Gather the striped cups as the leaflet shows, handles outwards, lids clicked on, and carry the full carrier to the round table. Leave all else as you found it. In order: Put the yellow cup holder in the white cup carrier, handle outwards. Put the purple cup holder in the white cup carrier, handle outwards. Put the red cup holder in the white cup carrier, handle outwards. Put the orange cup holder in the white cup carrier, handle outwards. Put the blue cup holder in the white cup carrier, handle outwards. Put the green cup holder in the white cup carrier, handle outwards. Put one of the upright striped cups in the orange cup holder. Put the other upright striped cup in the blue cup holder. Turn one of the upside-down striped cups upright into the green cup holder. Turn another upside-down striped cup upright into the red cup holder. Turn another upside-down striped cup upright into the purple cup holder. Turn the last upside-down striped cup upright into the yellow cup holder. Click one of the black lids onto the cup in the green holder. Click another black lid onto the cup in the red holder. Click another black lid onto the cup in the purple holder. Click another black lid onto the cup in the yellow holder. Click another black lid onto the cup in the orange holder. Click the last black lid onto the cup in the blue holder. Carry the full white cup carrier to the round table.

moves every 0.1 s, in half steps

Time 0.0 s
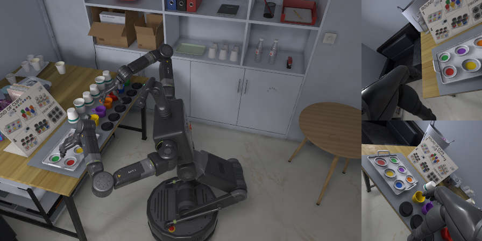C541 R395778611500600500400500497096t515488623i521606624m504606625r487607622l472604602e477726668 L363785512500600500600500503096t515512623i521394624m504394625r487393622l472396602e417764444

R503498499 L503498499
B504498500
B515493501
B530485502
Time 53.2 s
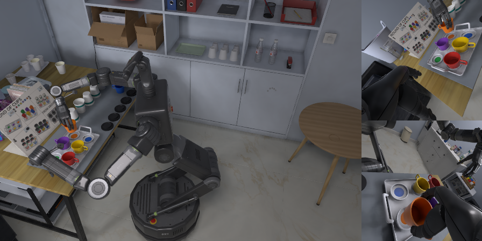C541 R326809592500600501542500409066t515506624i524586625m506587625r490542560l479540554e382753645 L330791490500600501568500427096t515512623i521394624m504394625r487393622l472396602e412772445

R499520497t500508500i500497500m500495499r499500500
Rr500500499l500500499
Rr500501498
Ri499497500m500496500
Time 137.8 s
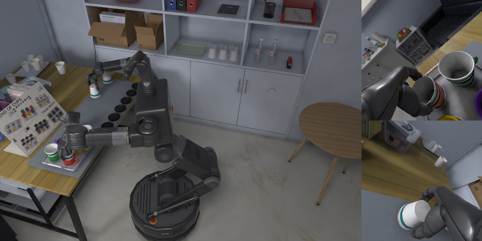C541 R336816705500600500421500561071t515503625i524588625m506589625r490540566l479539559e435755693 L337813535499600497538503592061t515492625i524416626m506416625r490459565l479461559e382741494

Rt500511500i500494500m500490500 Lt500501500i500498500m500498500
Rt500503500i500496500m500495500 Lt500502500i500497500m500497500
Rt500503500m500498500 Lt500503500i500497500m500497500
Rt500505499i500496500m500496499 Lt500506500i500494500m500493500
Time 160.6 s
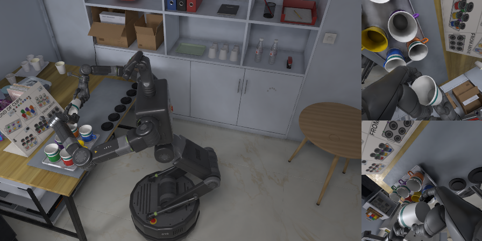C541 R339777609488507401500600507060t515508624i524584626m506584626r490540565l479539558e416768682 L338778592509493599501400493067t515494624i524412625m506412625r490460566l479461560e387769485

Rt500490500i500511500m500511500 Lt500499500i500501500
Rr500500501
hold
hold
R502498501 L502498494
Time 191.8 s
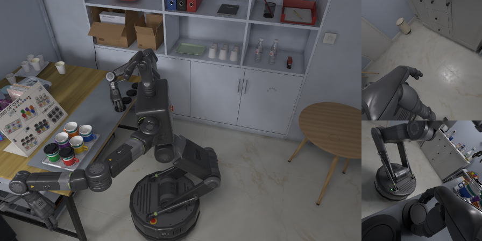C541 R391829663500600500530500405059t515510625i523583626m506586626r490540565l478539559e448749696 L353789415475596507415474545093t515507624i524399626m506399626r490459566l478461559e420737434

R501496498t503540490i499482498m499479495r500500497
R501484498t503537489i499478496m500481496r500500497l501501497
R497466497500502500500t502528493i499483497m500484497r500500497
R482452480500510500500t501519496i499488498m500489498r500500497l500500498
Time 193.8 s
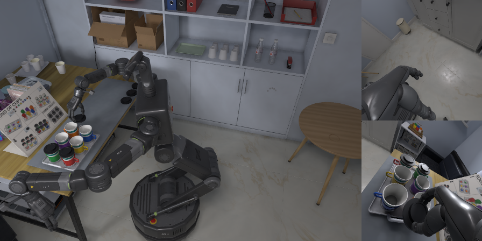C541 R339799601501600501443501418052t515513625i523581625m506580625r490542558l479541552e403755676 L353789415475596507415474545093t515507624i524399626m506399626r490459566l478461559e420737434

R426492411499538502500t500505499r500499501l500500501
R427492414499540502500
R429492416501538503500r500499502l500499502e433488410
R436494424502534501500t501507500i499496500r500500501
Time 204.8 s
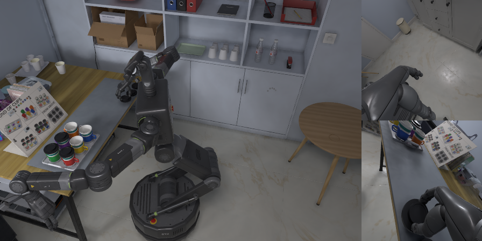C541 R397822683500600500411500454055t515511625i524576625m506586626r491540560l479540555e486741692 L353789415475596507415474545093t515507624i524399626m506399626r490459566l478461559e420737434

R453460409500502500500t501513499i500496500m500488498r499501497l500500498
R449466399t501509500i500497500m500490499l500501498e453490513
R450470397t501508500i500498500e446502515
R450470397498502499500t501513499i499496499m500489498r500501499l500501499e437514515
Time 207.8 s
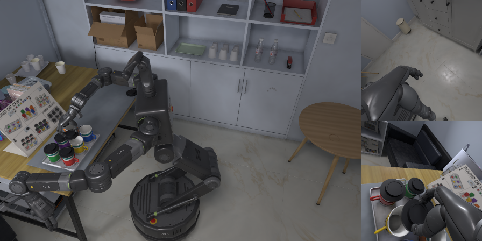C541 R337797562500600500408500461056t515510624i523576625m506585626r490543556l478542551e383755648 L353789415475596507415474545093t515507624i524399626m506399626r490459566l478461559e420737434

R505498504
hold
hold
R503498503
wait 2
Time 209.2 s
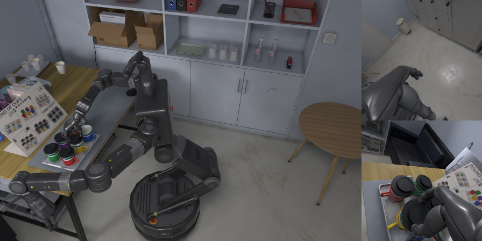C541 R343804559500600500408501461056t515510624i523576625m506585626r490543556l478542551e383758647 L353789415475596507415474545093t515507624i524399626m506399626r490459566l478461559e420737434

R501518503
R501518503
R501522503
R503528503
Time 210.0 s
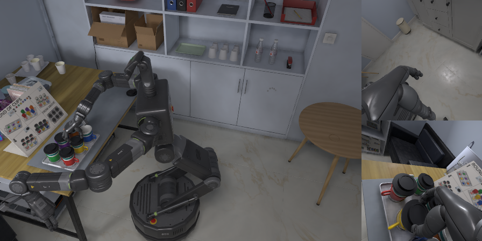C541 R343807559500600500408500461056t514509624i523575625m506584626r490543556l478542551e383760647 L353789415475596507415474545093t515507624i524399626m506399626r490459566l478461559e420737434

R503482503
R503474503
R504478502t501518499m500487498
hold
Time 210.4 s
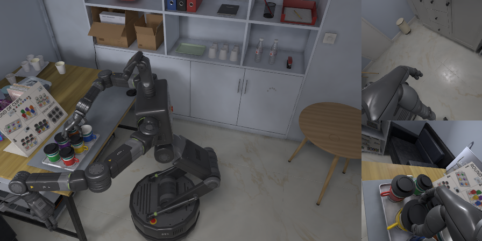C541 R343804559500600500408501461056t514509624i524575625m506584626r490543556l478542551e383758647 L353789415475596507415474545093t515507624i524399626m506399626r490459566l478461559e420737434

Rt501516499i499495499m500488498
R501498503
hold
Rt501514499i499496499m500490498
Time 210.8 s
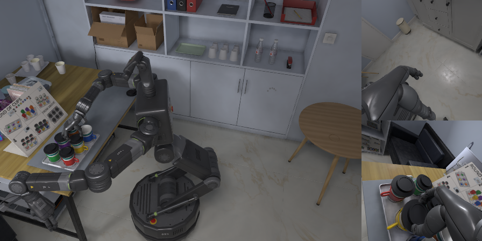C541 R343804559501600500408501461056t514509624i524575625m507584626r490543556l478542551e383758647 L353789415475596507415474545093t515507624i524399626m506399626r490459566l478461559e420737434

R504506502t501506500i500498500m500496499
R504518502499500502500t500499500i501500500m500501500
R501518503t500499500i500501500
R501506503t500498500i500502500m500502500
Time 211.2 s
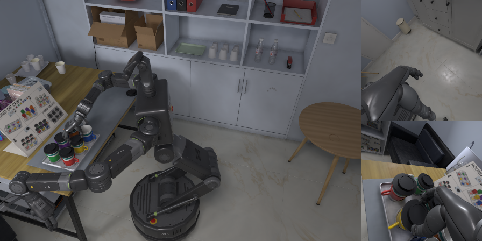C541 R343806559500600500408500461058t514507624i524577625m507585626r490543556l478542551e384760647 L353789415475596507415474545093t515507624i524399626m506399626r490459566l478461559e420737434

R501484503t500498500i500502500m500503500
R502468505t500496500i500505500m500505500r500500501e497478503
R512462529t500494500i500513500m500507500r500497503l500499504
R526470558t500496500m500504499r500498506l500499503
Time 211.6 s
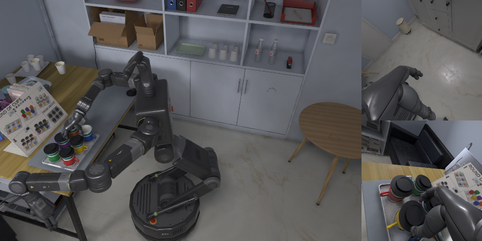C541 R343803560500600500408500461065t514505624i524581625m507589626r490542556l478542551e384757649 L353789415475596507415474545093t515507624i524399626m506399626r490459566l478461559e420737434

R538482587m500501499r500499504l501498506
R544494603t501500500r500500503
R547502611i500501500r500500502l500500503e572492597
R547504611r500500502l500500502e583490597
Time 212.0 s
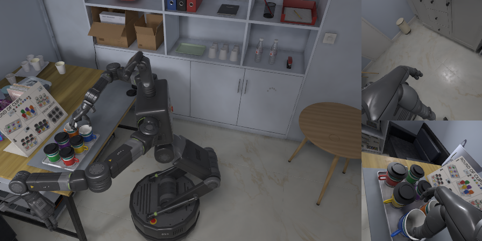C541 R351800577499600500408499461074t515502624i524591625m507592625r490540562l479539558e395756667 L353789415475596507415474545093t515507624i524399626m506399626r490459566l478461559e420737434

R546504608r500500502e591488589
R546506608r500500502e601490585
R545506610r500500502e613484582
R546508608r500500502
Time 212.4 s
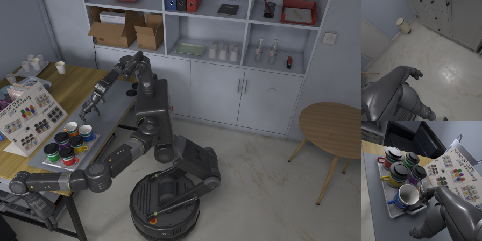C541 R361801602499600500408499461074t515502624i524591625m507591625r490540565l479539559e416753685 L353789415475596507415474545093t515507624i524399626m506399626r490459566l478461559e420737434

R545510610
R546514608
R544514607
R544514607
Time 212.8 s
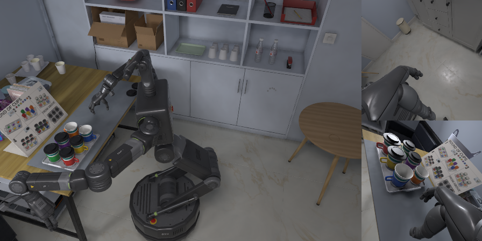C541 R370804624500600500408500461074t515502624i524591625m507591625r490540566l479539559e442748695 L353789415475596507415474545093t515507624i524399626m506399626r490459566l478461559e420737434

R546514608
R545514610
R545514610e609470493
R544514607e594472487
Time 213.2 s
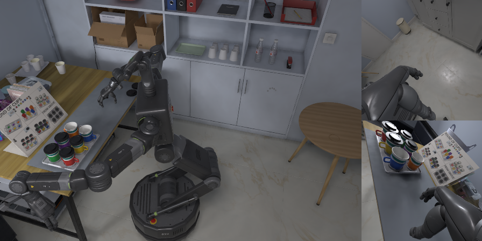C541 R378807643500600500408500461074t515502624i524591625m507591625r490540566l479539559e466741696 L353789415475596507415474545093t515507624i524399626m506399626r490459566l478461559e420737434

R544516607e585476483
R545516610e575478481
R544516607e564488481
R544512607e555498482
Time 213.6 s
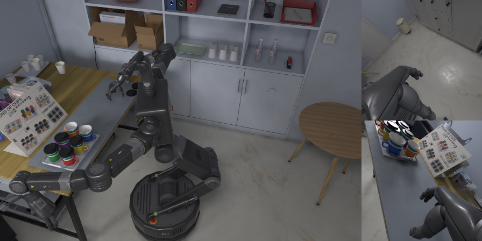C541 R388810668500600500408499462074t515502624i524591625m507591625r490540566l479539559e482737693 L353789415475596507415474545093t515507624i524399626m506399626r490459566l478461559e420737434

R546514608e546508484
R544514607e540516486
R544516609e528522490
R543516606e523526492
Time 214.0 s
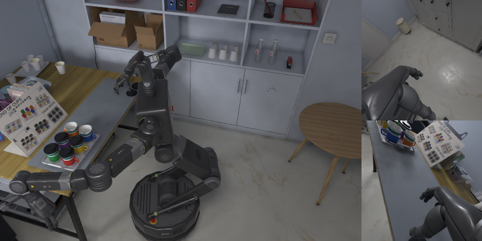C541 R397814690500600500408499461074t515502624i524591625m507591625r490540566l479539559e490740690 L353789415475596507415474545093t515507624i524399626m506399626r490459566l478461559e420737434

R540514597
R536512586
R528508568
R519504549
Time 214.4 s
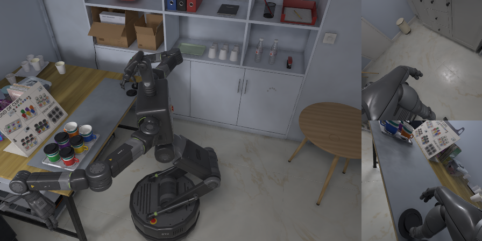C541 R404816706499600500408499461074t515502624i524591625m507591625r490540566l479539559e492744689 L353789415475596507415474545093t515507624i524399626m506399626r490459566l478461559e420737434

R509502525
R504502510
hold
hold
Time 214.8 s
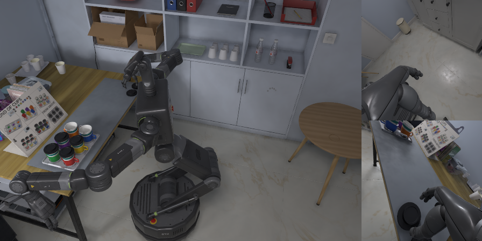C541 R406817711500600500408500461074t515502624i524591625m507591625r490540566l479539559e492745689 L353789415475596507415474545093t515507624i524399626m506399626r490459566l478461559e420737434

hold
hold
R497498497
R495498496
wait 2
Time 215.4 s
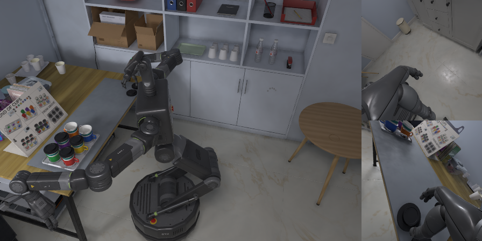C541 R406817710500600500408500461074t515502624i524591625m507591625r490540566l479539559e492745689 L353789415475596507415474545093t515507624i524399626m506399626r490459566l478461559e420737434

hold
R500512500
R500528500
R500542500
R498550499
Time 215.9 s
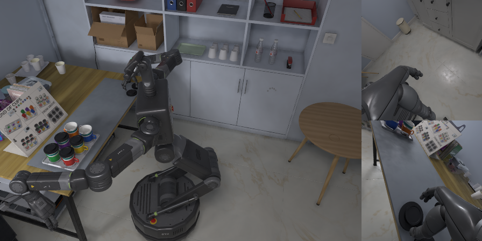C541 R406822710500600500408500461074t515502624i524591625m507591625r490540566l479539559e491746690 L353789415475596507415474545093t515507624i524399626m506399626r490459566l478461559e420737434

R498546499
R500534500
R501516498
R501504498
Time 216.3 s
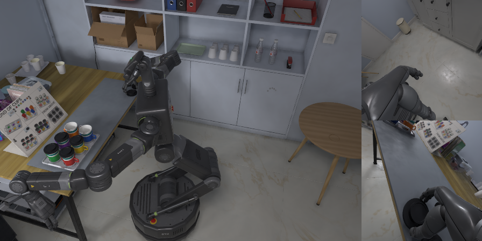C541 R406829711500600500408500461074t515502624i524591625m507591625r490540566l479539559e489749691 L353789416475596507415474545093t515507624i524399626m506399626r490459566l478461559e420737434

hold
hold
Rt500506500i500494500m500494500
Rt500511500i500489500m500489500
Rt500506500i500497500m500498500
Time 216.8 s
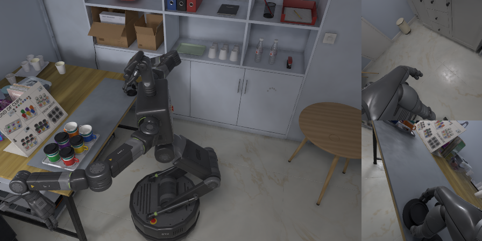C541 R406829710500600500408500461068t515505624i524588625m507588625r490540566l479539559e489749691 L353789415475596507415474545093t515507624i524399626m506399626r490459566l478461559e420737434

Rt500516499i499493500m500493499r500500498l500500499
Rt500516499i499494500r500500497l500500497
Rt501517498i499491499m499490498
R498490499t501517498i499488499m499490499r500500497l501501498
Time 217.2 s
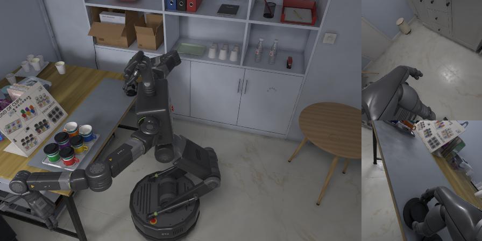C541 R406829710500600500408500461052t515515624i523582625m506582625r490540563l478539557e489749691 L353789415475596507415474545093t515507624i524399626m506399626r490459566l478461559e420737434

R498474499t501518497i499488499m500489499r500500497l501501498
R490462487t501520497i499487499r500500497l500501498
R474456463t501521496m500490498r500500497l500500498
R456460439t501515498i500491499m500493499r500500497l500501498
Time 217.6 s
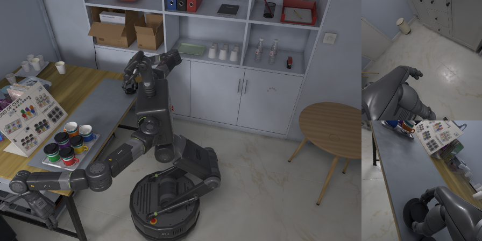C541 R405824709500600500408500461051t515514625i523580625m506580625r490540560l479540554e490746690 L353789416475596507415474545093t515507624i524399626m506399626r490459566l478461559e420737434

R442466422t501511498i500494499m500495499l500501498
R434474414t500508499i500495499m500496499r500501498l500501498
R433476412t500506500i499497500m500497500
R432478409t500505500m500498500r499502500l501500500
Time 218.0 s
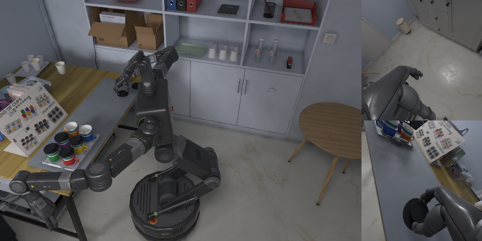C541 R391817691500600500408500461052t515513624i524580625m506580625r490541557l478541552e483741692 L353789415475596507415474545093t515507624i524399626m506399626r490459566l478461559e420737434

R433478410t501504500i500498500m500499500r499501502l501499502
R433478410
R435476410t501505500i500497500r500500502l500499502
R433478410t500508499m500497499
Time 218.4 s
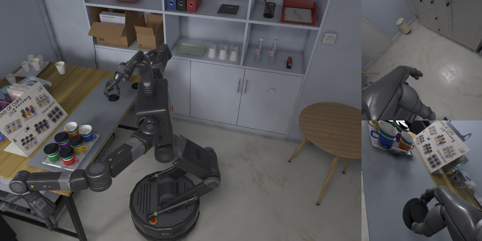C541 R378813673500600500408500461053t515513625i524580625m506581625r490542559l479540554e472740695 L353789415475596507415474545093t515507624i524399626m506399626r490459566l478461559e420737434

R433478410t500509499i499495500m500496499r500500499l500500499
R433478410
R433476410r500501498l500501498
R435476412t501507500
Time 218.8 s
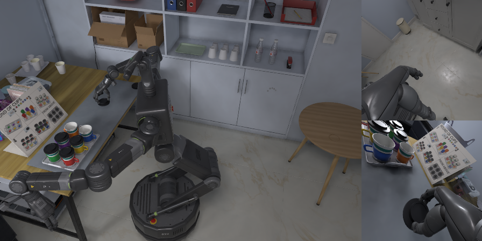C541 R364809654500600500408500461052t515514624i524580626m506581625r490542558l478541553e455745697 L353789415475596507415474545093t515507624i524399626m506399626r490459566l478461559e420737434

R435476412t501506500i500496500m500497500
R435478412l501500501
R435478410t500506500m500498500r500499501e396520474
R435476410i499497499e395512467
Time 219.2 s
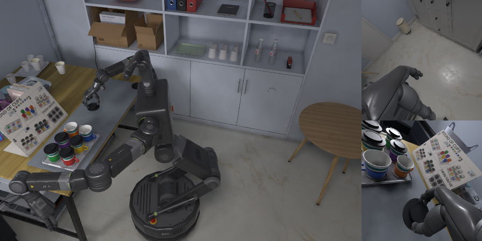C541 R350805636500600500408500461052t515513625i524580626m506581625r490542558l479541553e435750693 L353789415475596507415474545093t515507624i524399626m506399626r490459566l478461559e420737434

R435476412t500506499r500499501l500499501
R437478411t501507499
R435478410t501509499i500496500m500497499
R435480410i500495500r500501499l500501499
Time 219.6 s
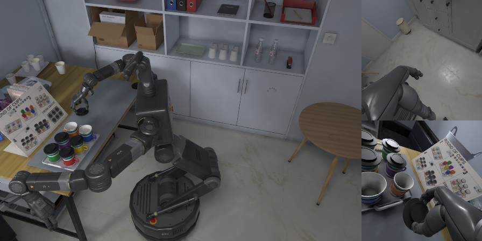C541 R337801618500600500408500461052t515513624i524581625m506581625r490541559l478540554e415752684 L353789415475596507415474545093t515507624i524399626m506399626r490459566l478461559e420737434

R435482410t500508499r500501498
R439484416t500507500
R446486426i499496500e432494435
R457488441t501506500
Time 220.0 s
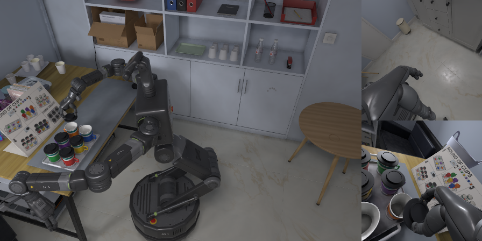C541 R324798601500600500408500461052t515513625i524580626m506581625r490542558l478541553e398752671 L353789415475596507415474545093t515507624i524399626m506399626r490459566l478461559e420737434

R470490457r500500501
R482494475m500498500
Rt500506499l501499501
Rt500509499m500497500
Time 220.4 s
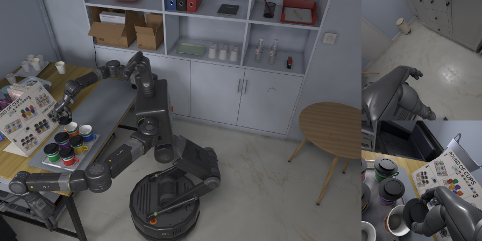C541 R320797594500600500408500461052t516513625i523580626m506581625r490542558l478541553e393752665 L353789415475596507415474545093t515507624i524399626m506399626r490459566l478461559e420737434

R503498503t500508499
Rt500507499l500501499
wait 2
R503498503t500506500
R505498504l500499501
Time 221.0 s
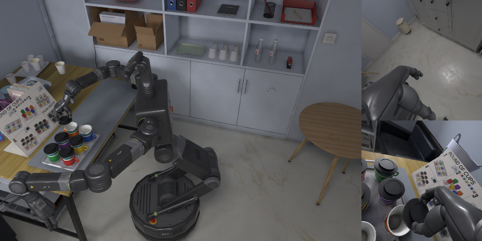C541 R320797595500600500408500461052t515513624i523580626m506581625r490542559l478541553e393752665 L353789415475596507415474545093t515507624i524399626m506399626r490459566l478461559e420737434

hold
hold
hold
R512504496m500498499l501500500
R523510492
